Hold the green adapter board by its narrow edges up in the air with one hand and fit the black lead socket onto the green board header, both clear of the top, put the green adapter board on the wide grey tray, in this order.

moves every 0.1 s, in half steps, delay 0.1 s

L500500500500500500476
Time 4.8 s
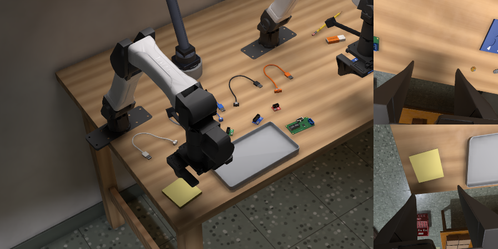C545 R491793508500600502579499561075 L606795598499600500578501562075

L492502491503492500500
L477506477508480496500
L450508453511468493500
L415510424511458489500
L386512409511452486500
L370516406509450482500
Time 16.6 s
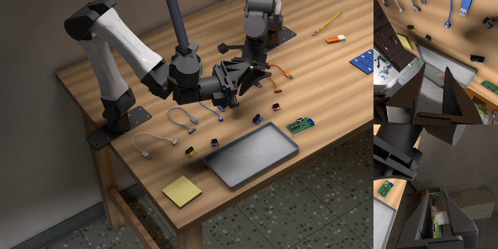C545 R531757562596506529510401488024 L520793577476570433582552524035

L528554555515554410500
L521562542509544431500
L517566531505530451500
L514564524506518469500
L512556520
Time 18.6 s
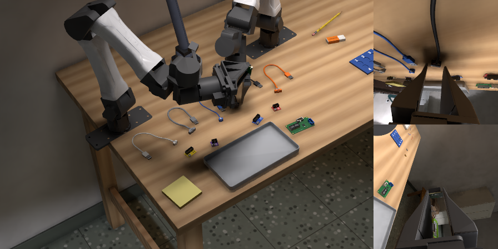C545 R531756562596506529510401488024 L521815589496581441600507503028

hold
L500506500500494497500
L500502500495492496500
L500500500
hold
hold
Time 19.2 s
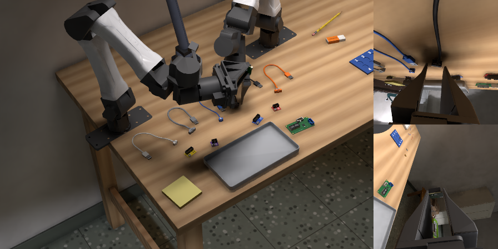C545 R531756562596506529510401488024 L521815589498580440600506504028

hold
L501500498498498499494
L500500497500500500500
L500498497500500500494
hold
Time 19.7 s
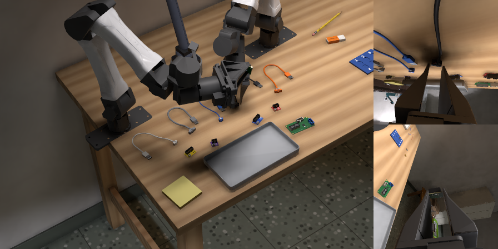C545 R531756562596506529510401488024 L521815589499580440600506505022

L500498497500500500494
hold
L498498499500500500494
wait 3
L497474510504502501500
L496446518508500503500
L506398515504484521500
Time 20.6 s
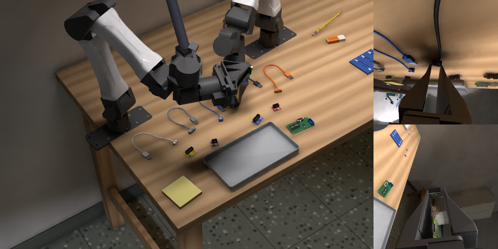C545 R531756562596506529510401488024 L521815589499580440600506505016

L516350505496464545500
L530320498484444566500
L547314501478432580500
L554336519478430587500
L553358529478432590500
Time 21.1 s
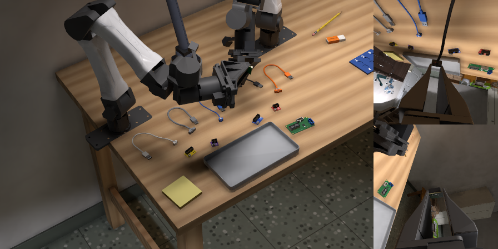C545 R531756562596506529510401488024 L525794587494575435595524519016

L549358518469436595500
L541352499456438598500
L534358473447442601500
L526366444440446603500
L519394411440452603500
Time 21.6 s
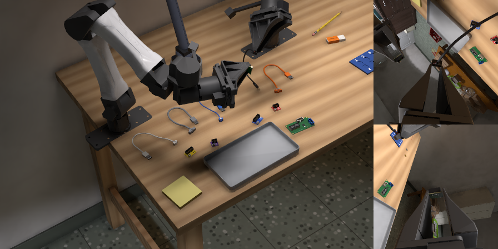C545 R531756562596506529510401488024 L538762589493550413552576539016

L512422387442456600500
L498458389452466584500
L486482401464474566500
L478478424
L473462446477492526500
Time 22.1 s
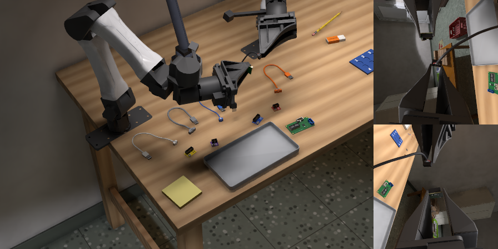C545 R531756562596506529510401488024 L540755575498527404505596527016

L481454465
hold
hold
hold
hold
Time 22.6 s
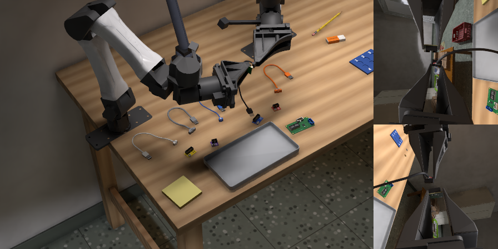C545 R531756562596506529510401488024 L536755567499521402491597521016

hold
hold
hold
hold
hold
